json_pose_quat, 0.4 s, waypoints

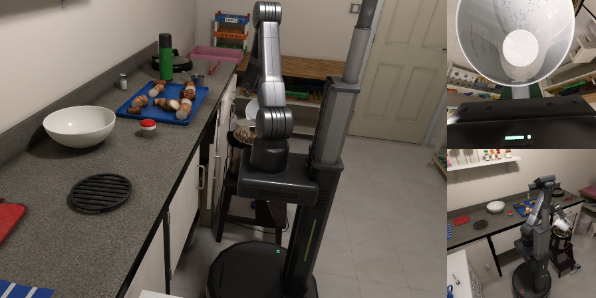R 66 -559 970, -40 -38 -84, 70 -72 0, 22. Base. Camera 154 1137 1640, 7 -86 -50, -99 -11 6
{"arm": {"position": [0.066, -0.559, 0.970], "rotation": [0.106, 0.888, 0.360, -0.266], "gripper": 0.022}, "base": [0.000, 0.000, 0.000]}

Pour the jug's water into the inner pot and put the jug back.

{"arm": {"position": [0.133, -0.470, 1.013], "rotation": [0.104, 0.850, 0.483, -0.182], "gripper": 0.000}}
